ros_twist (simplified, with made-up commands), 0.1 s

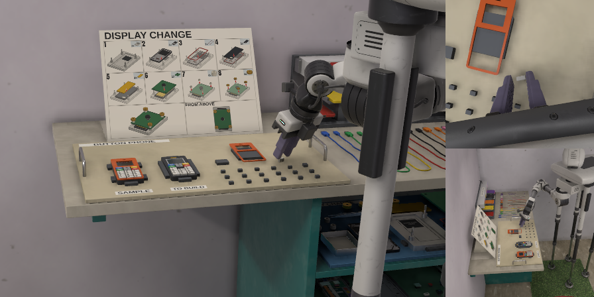R 593 -144 37, 44 -1 -90, -4 -100 0, 21. Base. Camera -525 1120 633, 68 -65 -33, -68 -73 3

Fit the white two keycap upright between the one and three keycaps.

twist: {linear: {x: 0.000, y: -0.005, z: -0.026}, angular: {x: 0.00, y: 0.00, z: 0.00}}
gripper: {position: 0.021}
cmd_vel: {linear: {x: 0.000, y: 0.000}, angular: {z: 0.00}}
